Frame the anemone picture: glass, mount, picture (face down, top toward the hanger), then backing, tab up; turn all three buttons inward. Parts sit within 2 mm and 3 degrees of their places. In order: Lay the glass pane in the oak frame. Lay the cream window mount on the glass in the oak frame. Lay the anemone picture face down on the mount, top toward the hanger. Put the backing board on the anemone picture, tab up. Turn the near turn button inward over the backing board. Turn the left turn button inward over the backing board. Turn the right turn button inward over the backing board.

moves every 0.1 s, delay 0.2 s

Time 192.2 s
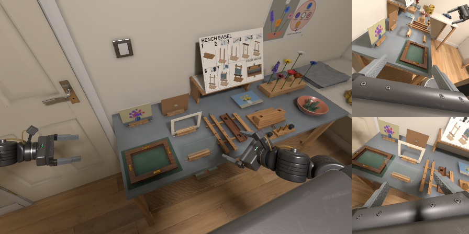C547 R555637348456557570565467568110e625617254 L401644349582542538545493411110e358577264

hold
B500500498
B500500491
B500500482
B500500473
R502500500 L502500501 B500500465
B500500457
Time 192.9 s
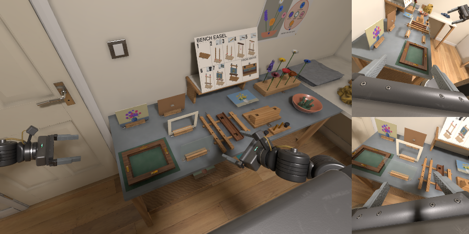C547 R555637348456557570565467568110e625617255 L402645349582542538545493411110e358577263

B501500449
B501500443
B500500436
L501500501 B500500431
R501500499 B501500427
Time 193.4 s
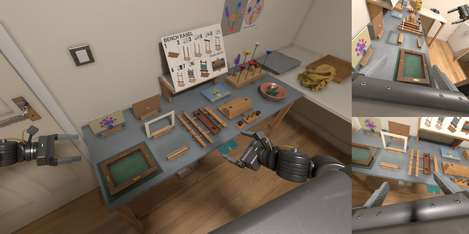C547 R555637348456557570565467568110e624617257 L402645350582542538545492411110e358578261

R501500499 B501500423
B500500420
B500500418
B500500418
R501500499 B501500418
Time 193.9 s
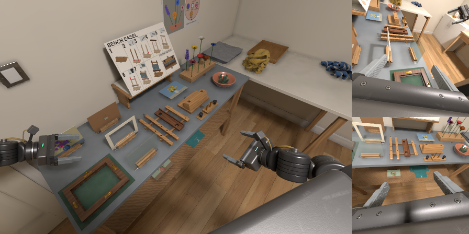C547 R555637348456557569565467568110e624617257 L402645350582542538545492411110e358578260

B501500419
B501500421
B500500424
B500500427
B500500432
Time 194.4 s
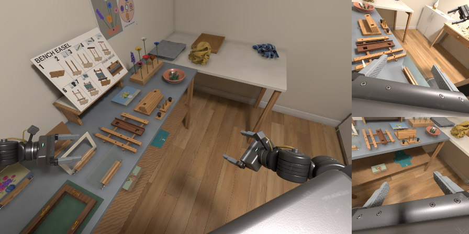C547 R555637348456557569565467568110e624617256 L402645350582543538545492411110e358578260

B501500439
B501500445
R498500501 B500500451
L499500499 B500500460
B500500469
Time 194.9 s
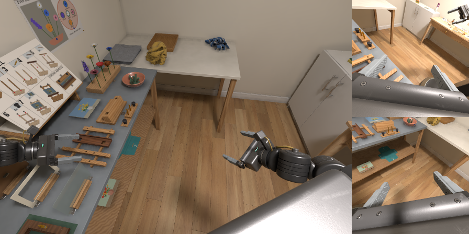C547 R555637348456557570565467568110e624617255 L402645350582543538545492411110e358578262

R500499499 B500500476
L499500499 B500500484
R499500500 L498500499
B502500504
R499500500 B505500515
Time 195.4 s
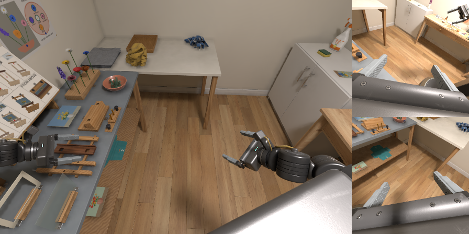C547 R555637348456557570565467568110e625617254 L402644349582543538545493411110e358577264

B509500527
R498500502 B513500538
L498501500 B516501548
R498500501 B520501557
B523501564
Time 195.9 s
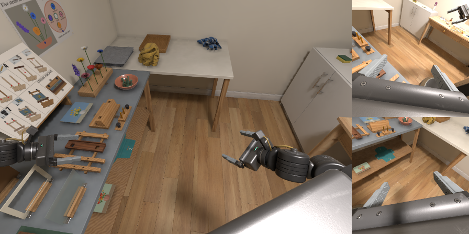C547 R554637348456557570565467568110e624618254 L401644350582543538545493411110e358577265

L499500500 B524501569
B525502574
R499500500 L499500499 B527502577
B528502579
B528502578
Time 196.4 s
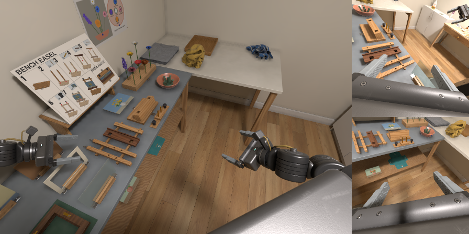C547 R554637348456557570565467568110e626618249 L401644349582543538545493411110e360577267

B527502577
B526502573
B524502568
B521502561
B518501553
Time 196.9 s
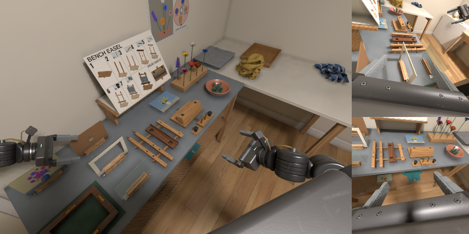C547 R554638348456557569565467568110e625618254 L401645349582543538545492411110e358577263

R501499499 L501499500 B516501544
L502499500 B513501534
R502500499 B509501524
B504501513
R502500498 L502499500
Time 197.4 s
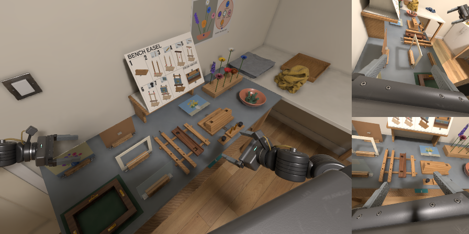C547 R554637348456557569565467568110e625618253 L401645349582542538545492411110e359577265

R502499498
hold
hold
hold
hold
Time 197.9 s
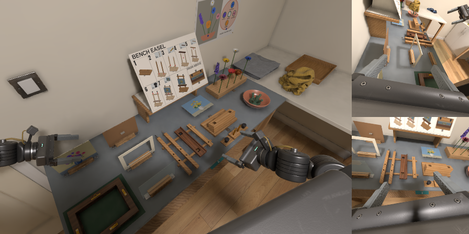C547 R554637348456557570565467568110e624617254 L401644350582543538545493411110e358577265

hold
hold
hold
hold
R492501503499497499460 L507500496499499501460 B500500500
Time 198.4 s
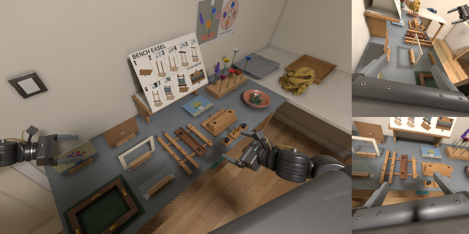C547 R554637348456557570565467568110e625617254 L401644349582542538545493411110e358577264

R482502506497493497460 L516501490499499503460
R468505511494487494460 L530502483498498505460
R458507515492482493460 L540503478497497506460
R455508517492480492460 L545503476497496507460
R456507517492480492466e477490587 L544503476497496507462
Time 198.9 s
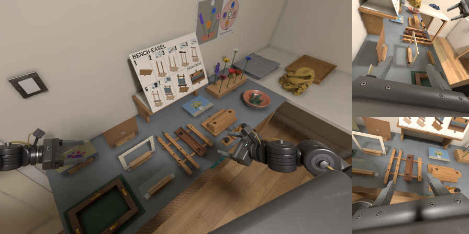C547 R547638351452561563557467575078e628615270 L408645346580546539547493412082e356576261

R454507516491479493500 L545504474497496507500
R449507515491477494500e457492574 L548505473497496507500
R448507516491476495500e457484569 L550507474497496508500
R449508517492476496500e456480562 L550508475496496508500
R448508517492475497500e452478556 L550510476496496508500
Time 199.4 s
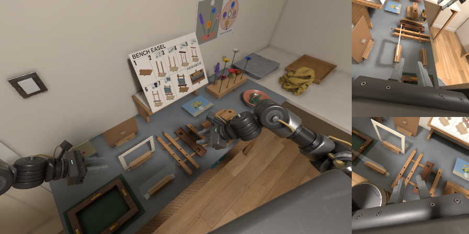C547 R520643360443576530517476596030e615610313 L434647331569559542555495417030e354576257

R448508516492475498500e447476551 L550512477497496508500
R448508515492475500500e443474546 L547515481497496507500
R448510514492475501500e438471542 L543519484497496507500
R451511513492477502500e434469536 L530517492498497505500
R454512512492478502500e427467529 L519513496
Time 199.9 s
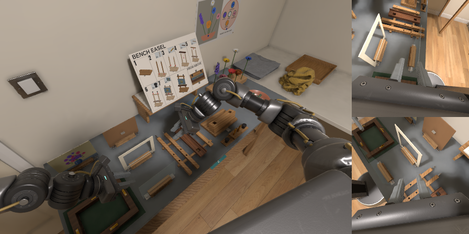C547 R493648368441580491473490596030e589599342 L460654320557570543562498421030e362582267

R460513509494481502500e425470521 L508508499500499501500
R465514506495485502500e425474511
R471515503495488502500e422479501
R479513503497492502500e435488494
R487509503499495501500e457494491 L501500500
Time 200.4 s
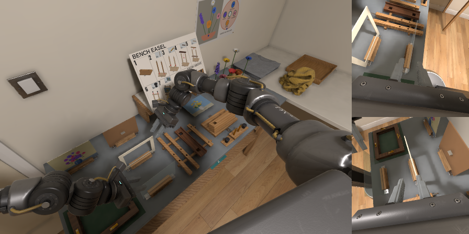C547 R472655373446575461441500581030e552583355 L467659318553573543564500423030e370588274

R495506502e480498495
Re494500498
hold
hold
hold
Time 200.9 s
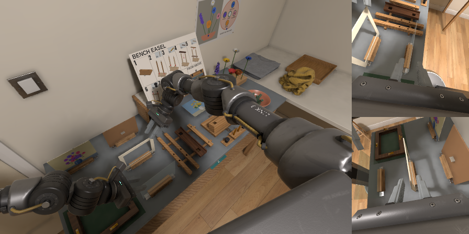C547 R467658374448573456436500577030e531579353 L467658318553573543564500423030e370588274

L501502501
L504505503
L508510506
L510513508
L510514509
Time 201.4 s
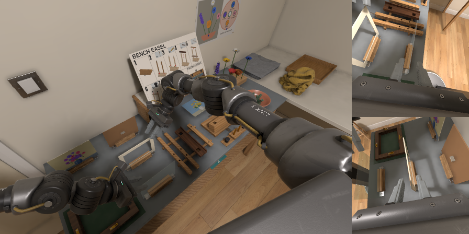C547 R467658374448573456436500577030e532579353 L468660319553573543564500423030e371589274

L509513508
L506509505
L504505503
hold
hold
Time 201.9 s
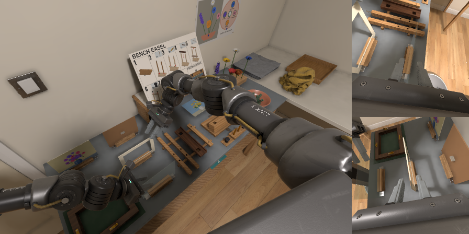C547 R467658374448573456436500577030e532579353 L472666323553573543564499423030e376594277

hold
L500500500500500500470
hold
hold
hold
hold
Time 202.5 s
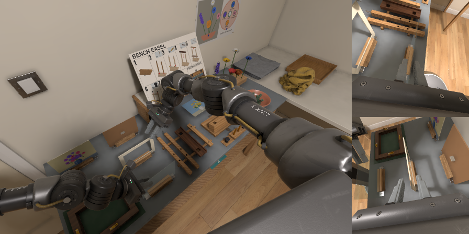C547 R467658374448573456436500577030e532579353 L473666323553573543564500423008e377594277

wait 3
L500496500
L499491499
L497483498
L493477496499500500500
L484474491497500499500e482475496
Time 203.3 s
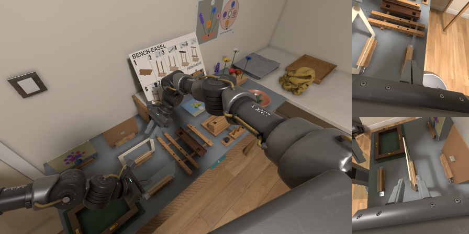C547 R467658374448573456436500577030e532579353 L473665323553573543564499423001e377593277

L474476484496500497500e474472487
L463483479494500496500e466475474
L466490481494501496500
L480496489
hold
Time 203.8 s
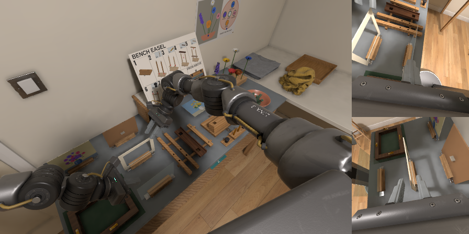C547 R467658374448573456436500577030e531579353 L464654318555573540564495423000e365582272

hold
L506502502501500501530
L510505503503500502500
L515509504504500503500
L517512506505499503500
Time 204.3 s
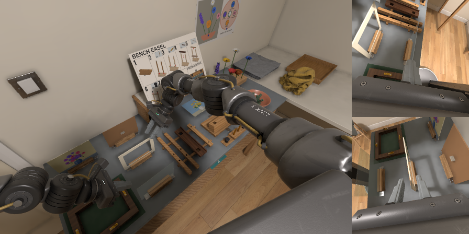C547 R467658374448573456436500577030e531579353 L458653314557574537563490423002e362580268

L516511506504499503500
L512509504503500502500
L506504502502500501500
hold
hold
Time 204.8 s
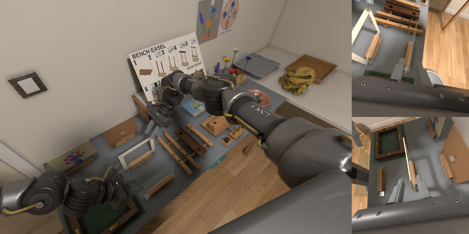C547 R467658374448573456436500577030e532579353 L465658317553573542564499423030e368587272

hold
hold
L502503502
L504506503
L507510505
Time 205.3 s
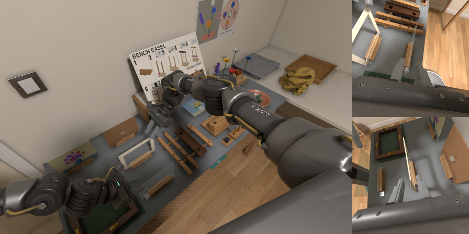C547 R467658374448573456436500577030e532579353 L466658317553573543564499423030e369588273

L509513508
L510515509
L509514508
L506509505
L504505502
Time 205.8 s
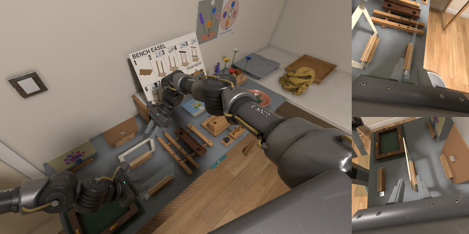C547 R467658374448573456436500577030e532579353 L470664320553573543564499423030e373592275

hold
hold
hold
L500500501500500500470
hold
hold
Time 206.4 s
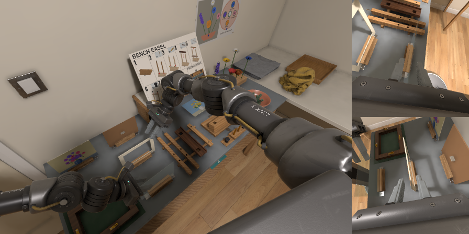C547 R467658374448573456436500577030e532579353 L471666322553573543564499423030e376594276

hold
hold
hold
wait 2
L500495500
L500489499
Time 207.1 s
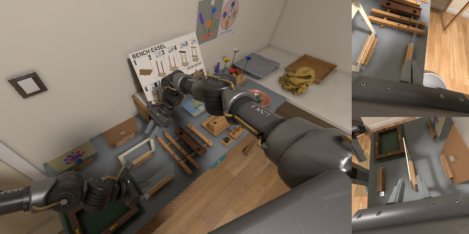C547 R467658374448573456436500577030e532579353 L471666322553573543564499423001e376594276

L496480497
L490474494499500499500e486478500
L477472487496500497500e475472490
L465476480494500496500e468472477
L455484475493500495500e462475463
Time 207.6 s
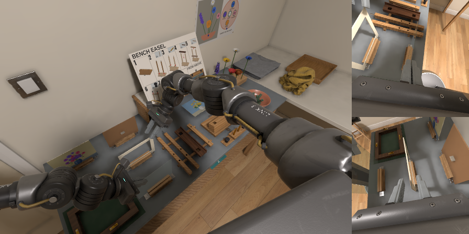C547 R467658374448573456436500577030e532579353 L469658320553573542564498423001e372589276

L451491472492500495500
L449498470491501495500
L450501471492501495500
L450505472492500494500
L451509472492500495500
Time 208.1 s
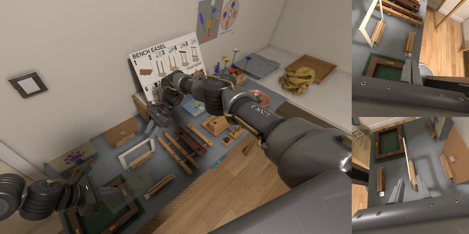C547 R467658374448573456436500577030e532579353 L445652307560574531562482424001e355577258

L455514474492500496500e488491466
L463517479493500496500e493495477
L475515487495500497500
L486512492
L495506497
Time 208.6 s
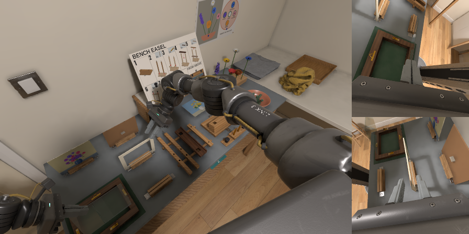C547 R467658374448573456436500577030e532579353 L422658294566572522560467428001e346572238

hold
hold
R498502498 L500501500
R496506496 L501504499
R493511493e502505499 L502507499500500499500
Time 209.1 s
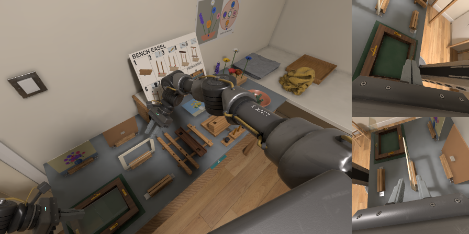C547 R467658374448573456436500577030e532579353 L420661293566572521560466428001e346572236

R491514492e502506499 L503509498
R491515491e500507498 L503508499
R491513492501501500500e499508497 L503506500
R493510494e499505499 L502504500501500499500
R496506497500500500470e500501499 L501504498502499498500
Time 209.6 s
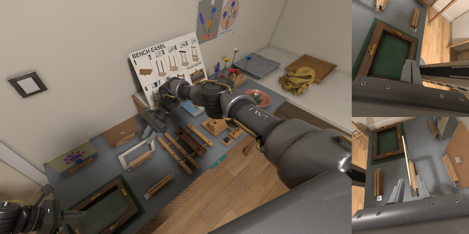C547 R464663370448573456436501577030e531582352 L421664292567572521560465428001e347575236

L500505496502499498500
R500500499 L499506496502499498500
L499504496
L500503496501500499500
L500501498
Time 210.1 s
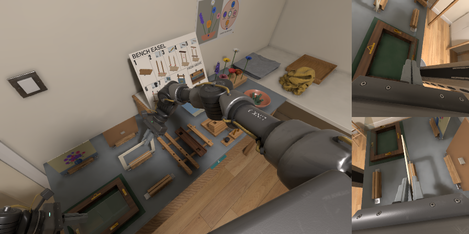C547 R462666369448573457436500577004e531583351 L421667291568569523560466428001e347577235

R500500500 L500501498500500499525
hold
hold
hold
hold
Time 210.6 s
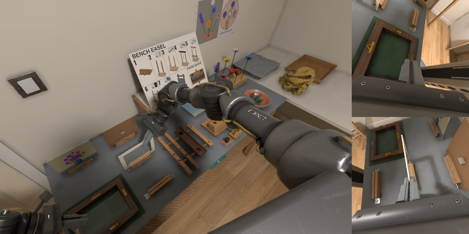C547 R461666369448573457436500577002e531583351 L421668290569569524560466427014e347578233

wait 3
L497501504
L493503509
L488508515
L484513519
L482518521
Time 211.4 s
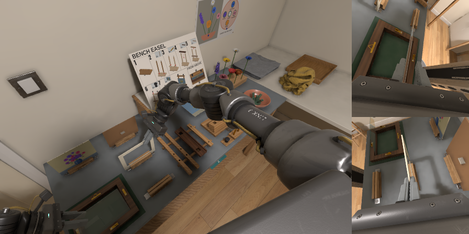C547 R461666369448573457436500577002e531583352 L420668291569568524559465427026e347578234

R500499500 L483521521
R500496500 L487523517
R500490500 L490524513
R498481496501500500500e519486508 L494522508
R496475490502500501500e526485512 L497518505
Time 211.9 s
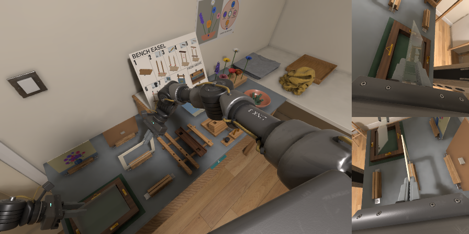C547 R461666369448573457436500577002e532582352 L411678302569568524559465427026e351583242

R489474478503500503500e531489510 L498513504
R483477467505500504500e529498506 L498510503
R478483458507500505500 L497505503
R476489453508500505500 L496501504
R474495450508500506500 L495498506
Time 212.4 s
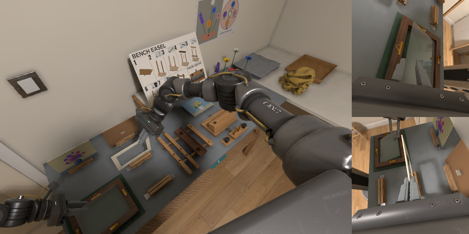C547 R457655360446574461437495577002e544577356 L409687305569568524559465427026e354589247

R473498450508500506500 L494493509500500501500
R474502450508500506500 L492483514499500503500
R474504451508500506500 L489472521499500506500
R475507452508500506500 L486465529498501512500
R475510452508500506500 L484463535497502517504e501459532
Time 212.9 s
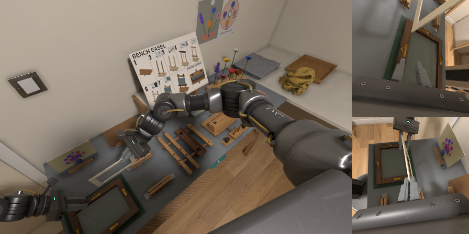C547 R443652336438574472438477575002e546585354 L406684309568570523560466428026e354586249

R478514457507500505500 L484464540495503520500e509457542
R481516464506500504500 L482467542495503521500
R488515476504500503500 L481469545494504522500
R493510487503500502500 L480472546494504522500
R498505495 L480474548494504523500
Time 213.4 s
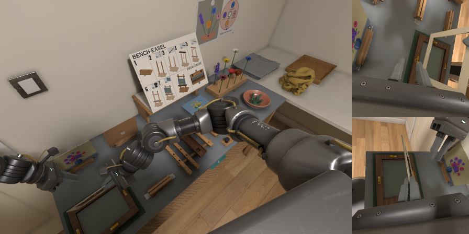C547 R432658315432571481441463572002e537597347 L399668325549585518565478427030e356568265

L481479548494503522500
L482487547494503520500
L484496542495503518500
L489504529497502513500e550518532
L494507516498501507500e535522518
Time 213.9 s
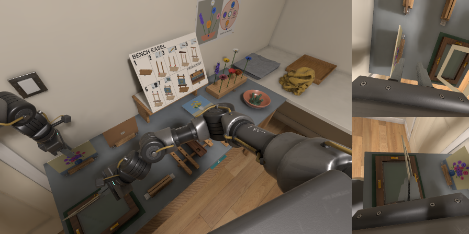C547 R429661309431570483442459570002e535600344 L387655351511599505565497424030e379555292

L497507505e517513508
Le506504503
hold
hold
hold
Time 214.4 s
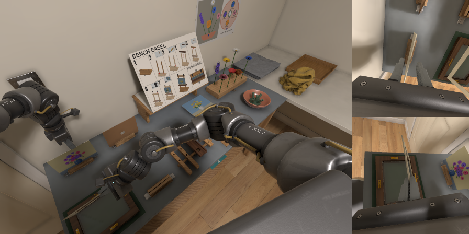C547 R429661309431570483442459570002e535599345 L384656360499600502563502423030e395561301

hold
R500502500 L496501496
R499505501 L490501491
R498507502 L481502484499500499500
R498508502500501500500 L474505480
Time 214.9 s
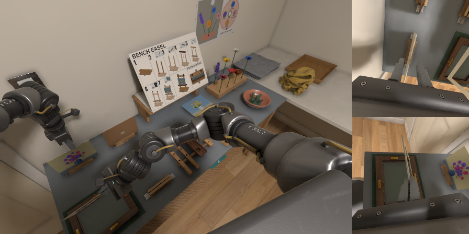C547 R429661310431570483442459570002e535599344 L384656359499600502563502423030e394561301

R498508501 L475510480
R497506500499500501500 L481515484499500500500
R498505501 L490520491e500521497
R500504502499499501500 L497521497e506522501
R501505503498499502500 L500517499
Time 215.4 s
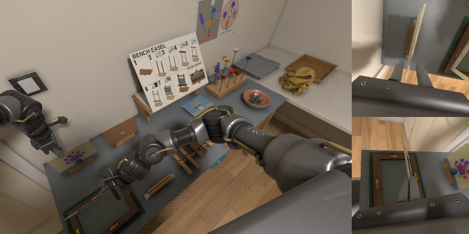C547 R429665310431570483442459571002e535602343 L373660351500600501563501423030e385562296

R501505504498499503500 L500510500500500500470
R501503504 L500504500
R501502503499500501500 L500501500
R501501502 L500500500
R500501502500500500524
